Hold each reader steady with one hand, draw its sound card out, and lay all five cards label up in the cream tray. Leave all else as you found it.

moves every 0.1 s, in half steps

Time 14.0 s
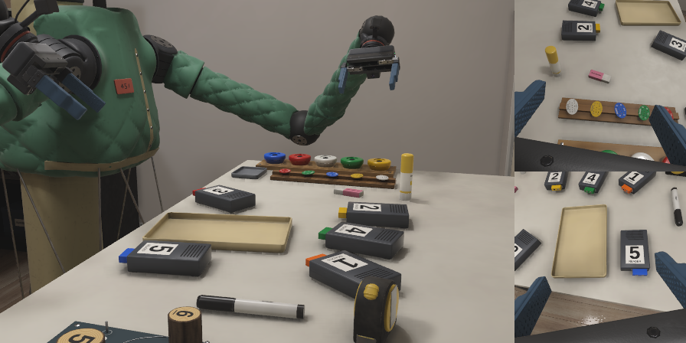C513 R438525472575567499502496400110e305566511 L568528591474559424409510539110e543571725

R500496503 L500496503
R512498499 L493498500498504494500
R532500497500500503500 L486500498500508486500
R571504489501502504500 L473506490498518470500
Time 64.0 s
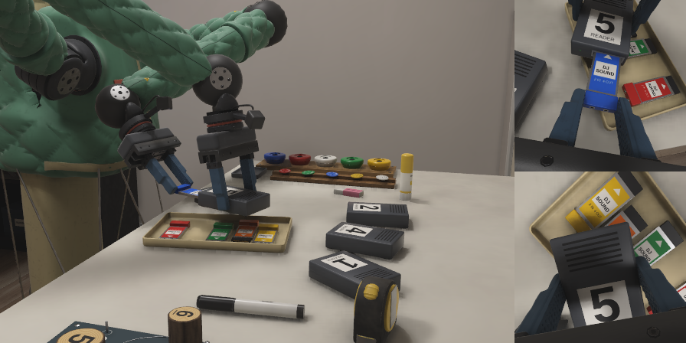C513 R494569493516598488440500420069e376449499 L465567511560566455440500420033e507488629

L468496525e504534495
L482498515e507542495
L491498509e505534497
hold
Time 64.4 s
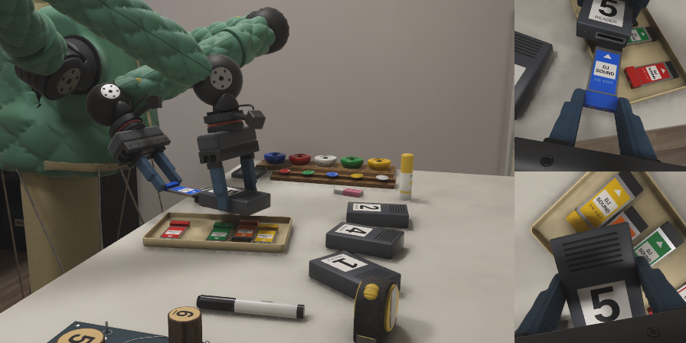C513 R494569493516598488440500420069e376449499 L461567514560566455440500420033e509493629

hold
hold
R492496489497496500500
R482496471497490500500 L500496503500502500500
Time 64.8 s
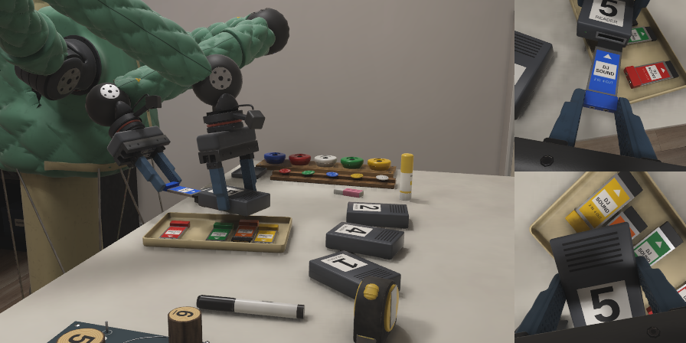C513 R493570492516598488441500419069e376449499 L461567514560566455440500420033e509493629

R466496441500482500500 L503496498500508500500
R450496415500474500500 L509498491500518500500
R442496399500468500500 L516498484499528498500
R439494392500466500500 L522498479499538498500
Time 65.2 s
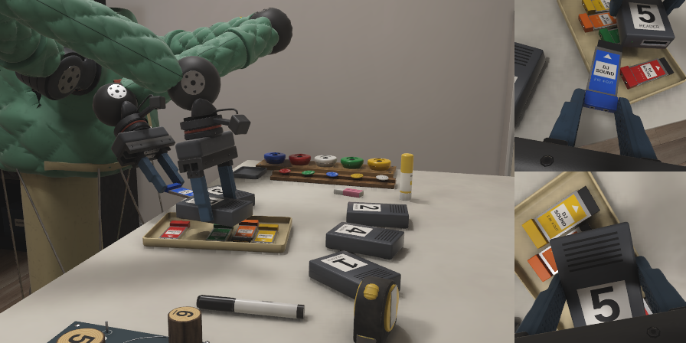C513 R485570476519598491456500410069e361460494 L462567512555566449431501427033e511493632

R440496390500466500500 L527498479498542501500
R441500395498468501500 L527498479498546501500
R454510420498474501500 L524498478498546501500
R467518445498482501500 L524498478500546500500
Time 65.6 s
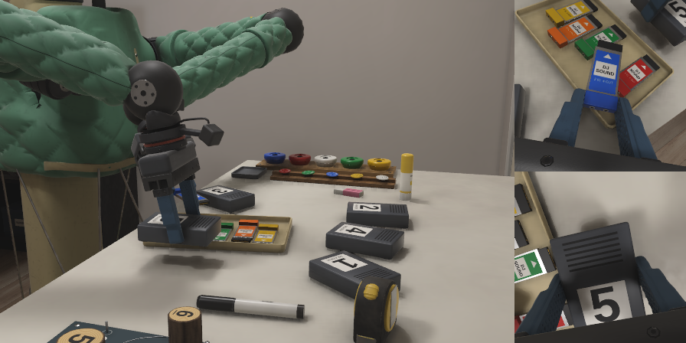C513 R474571456520598496477500403069e347474491 L468567507537566434413500451033e520493640

R479532471 L525498480500546500500
R491536491497498500500 L522498479498546501500
R496530501 L525496480498546501500
R500516503500500500515 L523498481500546500500
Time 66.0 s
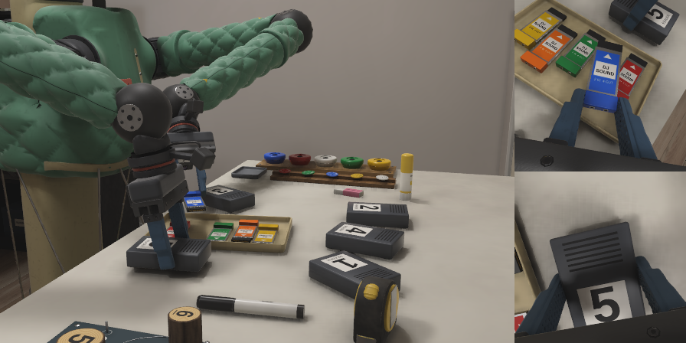C513 R471578452520598495481499402069e346478489 L472568502514566426402500482033e526493648

R500504503 L522498482500544500500
L520502483500542500500
R495496503 L516510489498532501500
L511520492498522501500
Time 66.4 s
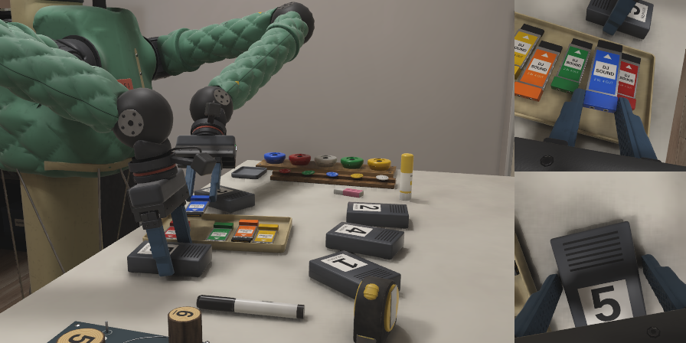C513 R471580452520598496481500402084e347479489 L477569499493566425401500510033e527488650

L504534499500512500500
L501540502
L498532504
R498494504 L498520504500500500510
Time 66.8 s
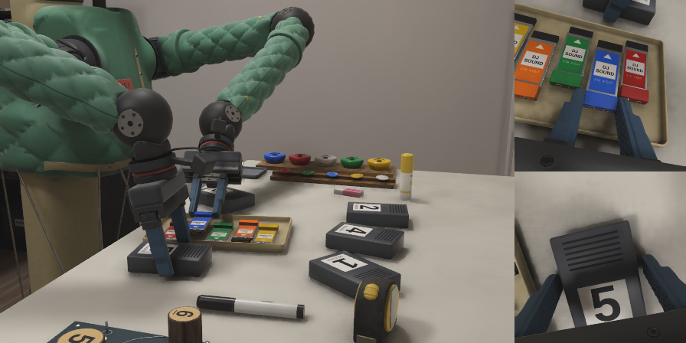C513 R471580452520598496481500402084e347479489 L478577498488566426401500515033e527492649

L498508504500500500506
hold
hold
hold
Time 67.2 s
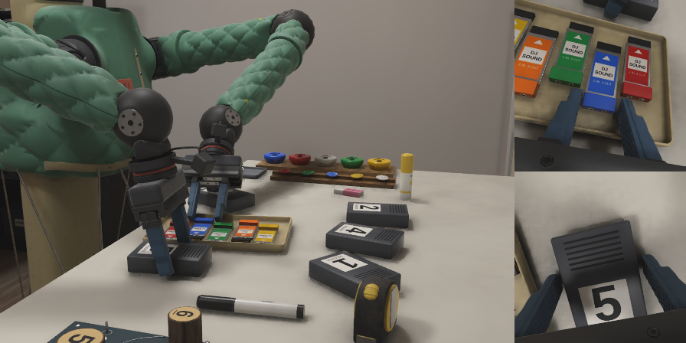C513 R471580452520598496481500402084e347479489 L478578498488566426401500516039e527493649

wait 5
R497494502
hold
hold
hold
R497486502 L498488504
R497476502 L498476504
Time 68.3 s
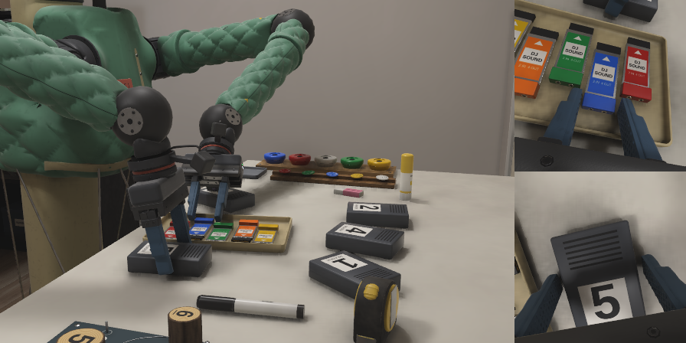C513 R471578452520598496481500402084e346479489 L478577498488566426401500516039e527493649

R497458502499500498500 L499454508
R496446501e493504500 L497436517
R492436486499500491500e480518499 L495422535
R489434466497500485500e467534499 L495418552500500500540
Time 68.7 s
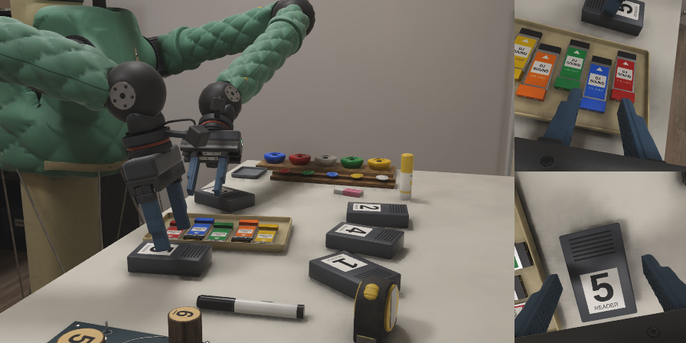C513 R470568449524597495481500402084e342480490 L477564502488566425401500515039e527484652

R485436447495500479500e460534502 L495426562500500500540
R484444438494500475500e467512506 L495436562500500500540
R482446432495500472500e476484512 L495450555500500500524
R481444431494500470500e472498510 L497462544
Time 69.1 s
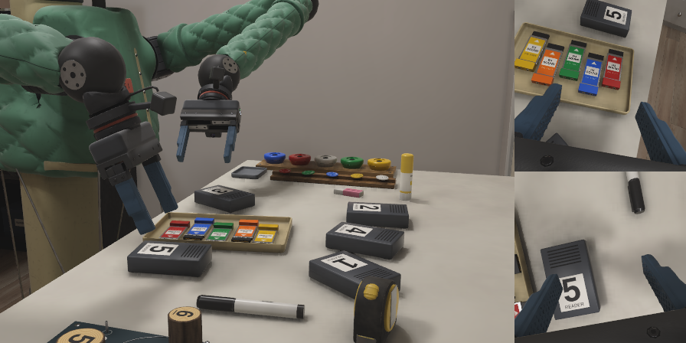C513 R467557436541591492481500402084e332481492 L477553514489566425401500515079e531474663

R481448438493500473500e472526502 L496476529
R485464454496500481500e480538497 L495486513
R490476472496500488500
R496488491
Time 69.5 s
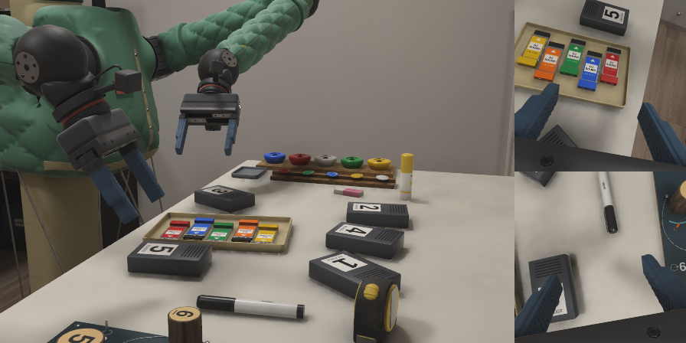C513 R465551427552585489481500402084e327482494 L476551516489566426401500515083e532471666

L501498504
R498494504500500500500
hold
hold
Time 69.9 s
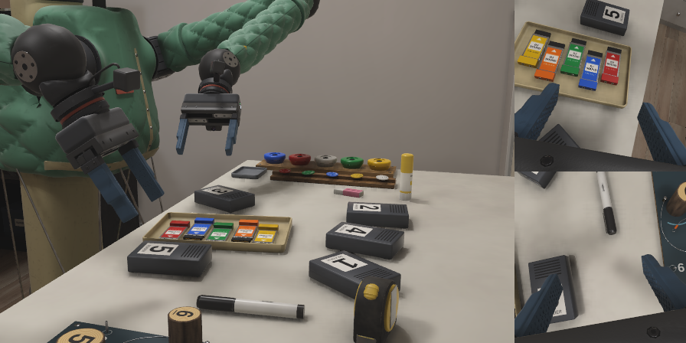C513 R465551427552585489481500402084e326482494 L477551516489566425401500515083e532471666

hold
hold
hold
hold
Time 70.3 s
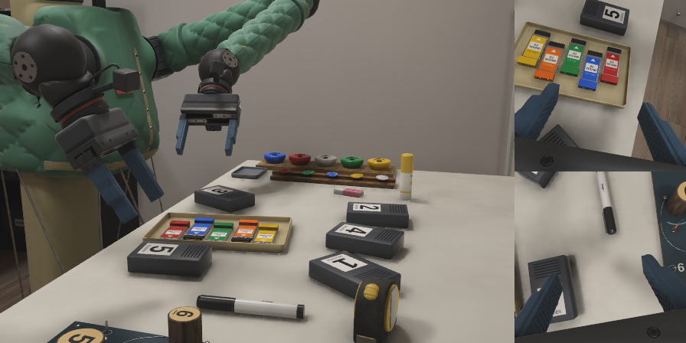C513 R465551427552585490481500402084e326483494 L477551516489566426401500515083e532472666

hold
hold
hold
hold
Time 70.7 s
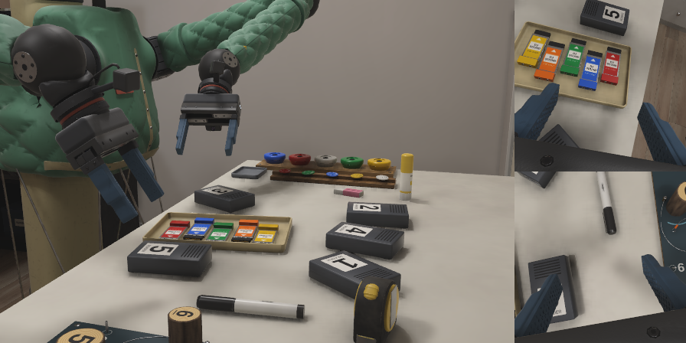C513 R465551427552585490481500402084e326482494 L477551516489566426401500515083e532472666

done
